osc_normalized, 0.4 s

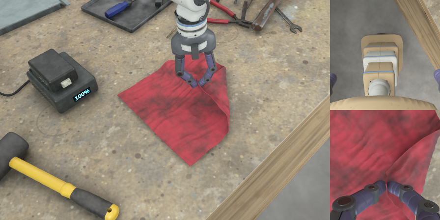R 455 -477 64, -6 0 -100, -99 14 6, 0, tips 0 -6 148, 0 10 148. L 280 -46 357, 0 0 -100, 0 -100 0, 126, tips 0 75 146, 0 -74 147. Camera 587 44 594, -6 -65 -76, -98 18 -7

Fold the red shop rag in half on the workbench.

[0.024, 0.016, 0.028, 0.003, -0.019, 0.042, 0.99, 0.000, 0.000, 0.000, 0.000, 0.000, 0.000, 0.001, 0.001, 0.000, 0.000, 0.000, 0.000, -1.00, 0.000, 0.000, 0.000, 0.000, 0.000, 0.000]
